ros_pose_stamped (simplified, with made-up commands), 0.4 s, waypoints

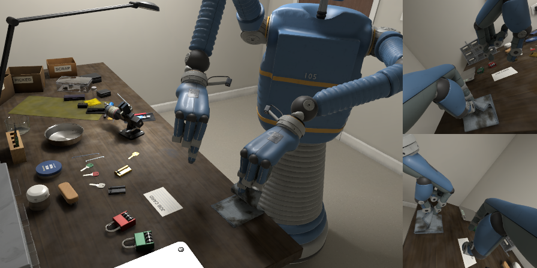R 836 -378 155, 28 -3 -96, 94 21 26, 25, tips 26 39 198, 28 110 200, 11 70 120, -19 65 106. L 877 -195 83, 22 -20 -96, -85 44 -29, 0, tips 26 -56 198, 31 -80 199, 11 -72 101, -18 -69 90. Camera 1769 -157 763, -85 -18 -49, -23 97 6
right_pose: {position: {x: 0.8364, y: -0.3779, z: 0.1548}, orientation: {x: 0.624, y: 0.769, z: 0.075, w: 0.118}}
right_gripper: {position: 0.0252}
right_thumb: {thumb_x: 0.0265, thumb_y: 0.0390, thumb_z: 0.1978}
right_index: {index_x: 0.0278, index_y: 0.1105, index_z: 0.1996}
right_middle: {middle_x: 0.0110, middle_y: 0.0697, middle_z: 0.1196}
right_ring: {ring_x: -0.0187, ring_y: 0.0649, ring_z: 0.1065}
left_pose: {position: {x: 0.8770, y: -0.1948, z: 0.0828}, orientation: {x: -0.508, y: 0.848, z: -0.142, w: 0.045}}
left_gripper: {position: 0.0000}
left_thumb: {thumb_x: 0.0263, thumb_y: -0.0564, thumb_z: 0.1985}
left_index: {index_x: 0.0311, index_y: -0.0802, index_z: 0.1995}
left_middle: {middle_x: 0.0107, middle_y: -0.0718, middle_z: 0.1009}
left_ring: {ring_x: -0.0185, ring_y: -0.0688, ring_z: 0.0902}

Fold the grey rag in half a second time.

right_pose: {position: {x: 0.8363, y: -0.3775, z: 0.1545}, orientation: {x: 0.624, y: 0.769, z: 0.075, w: 0.118}}
right_thumb: {thumb_x: 0.0266, thumb_y: 0.0388, thumb_z: 0.1978}
right_index: {index_x: 0.0274, index_y: 0.1108, index_z: 0.1996}
right_middle: {middle_x: 0.0109, middle_y: 0.0701, middle_z: 0.1193}
right_ring: {ring_x: -0.0188, ring_y: 0.0646, ring_z: 0.1063}
left_pose: {position: {x: 0.9038, y: -0.2190, z: 0.0576}, orientation: {x: -0.513, y: 0.848, z: -0.125, w: 0.040}}
left_gripper: {position: 0.0004}
left_thumb: {thumb_x: 0.0306, thumb_y: -0.0909, thumb_z: 0.1859}
left_index: {index_x: 0.0373, index_y: -0.0483, index_z: 0.1850}
left_middle: {middle_x: 0.0108, middle_y: -0.0718, middle_z: 0.1008}
left_ring: {ring_x: -0.0184, ring_y: -0.0683, ring_z: 0.0897}
